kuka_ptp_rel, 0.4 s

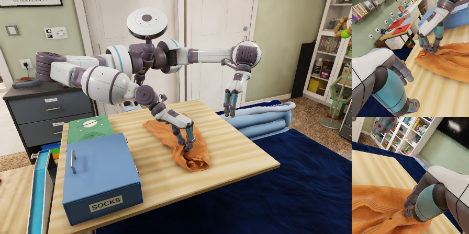R joints -31 128 61 103 67 -31 43, 875 -192 905, 24 11 -96, 87 41 26, 0, tips 21 46 154, 29 64 155, 6 66 155. L joints 131 38 -82 86 98 -59 -7, 867 46 993, 5 -8 -100, -57 82 -9, 45, tips 21 -25 153, 30 -91 154, 6 -91 154. Torso joints 270. Base. Camera 1467 -595 1407, -76 46 -46, 53 85 -2

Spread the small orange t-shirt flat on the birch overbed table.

R: PTP_REL {A1 2.13, A2 -0.68, A3 -0.57, A4 -1.02, A5 5.06, A6 -0.11, A7 -4.71}
L: GRIP(45.2)
